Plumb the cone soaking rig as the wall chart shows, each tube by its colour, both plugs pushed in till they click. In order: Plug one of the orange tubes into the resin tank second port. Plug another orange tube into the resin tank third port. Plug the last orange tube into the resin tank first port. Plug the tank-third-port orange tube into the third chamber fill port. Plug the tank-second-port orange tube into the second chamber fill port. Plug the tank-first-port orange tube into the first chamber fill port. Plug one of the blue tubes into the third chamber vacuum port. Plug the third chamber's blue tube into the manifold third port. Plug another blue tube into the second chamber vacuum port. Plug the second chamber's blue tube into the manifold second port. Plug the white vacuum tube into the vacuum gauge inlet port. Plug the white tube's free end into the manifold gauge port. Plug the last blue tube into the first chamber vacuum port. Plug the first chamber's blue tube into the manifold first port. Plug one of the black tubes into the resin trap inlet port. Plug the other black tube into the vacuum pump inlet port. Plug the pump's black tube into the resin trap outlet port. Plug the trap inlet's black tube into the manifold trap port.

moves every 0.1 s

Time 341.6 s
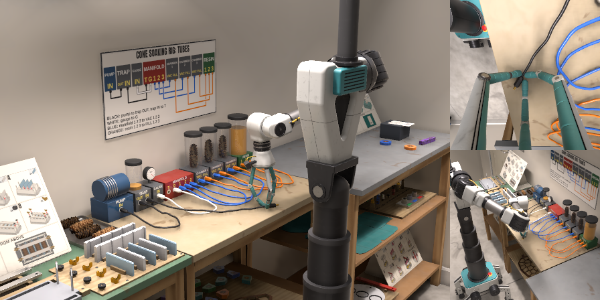C515 R538688771507600502472500596011t500485699i504503700m487508700e615592802

R501492498
R497481498501498500500i498499499m502499500
R489470499501495500500t500512496i485491492m515491494
R473466499501487499500t500523491i472484483m528484486
R457469499501478497500t500530487i463478476m534480481
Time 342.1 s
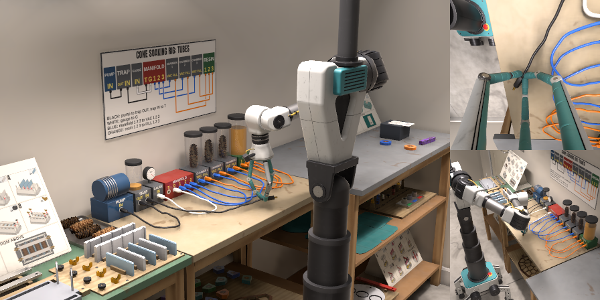C515 R535680771507600503466499594001t500487699i502502699m496503696e613589803

R447476499501471497500t500522492i471483484m521487490e446490502
R445482499501468497500t500513495i481489490m510494496e446489500
R451488499502466498500t500512496i482490491m509495497
R456492499502465499500t500515495i480488490m511493496
R461495499502465499500t500518493i476486487m515491493
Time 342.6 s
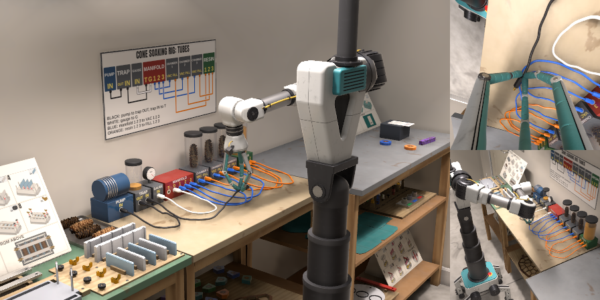C515 R513673772508599509427500568001t500487699i502502700m496502696e590585802

R464497499502465499500t500521492i473484485m519489491
R466498498502464500500t500524491i470482482m522487489
R468500498502464500500t500525489i468481480m524486487
R469500498502464500500t500528488i464479478m528484485e479493495
R471501499502464500500t500529487i464478476m528484484e482492496
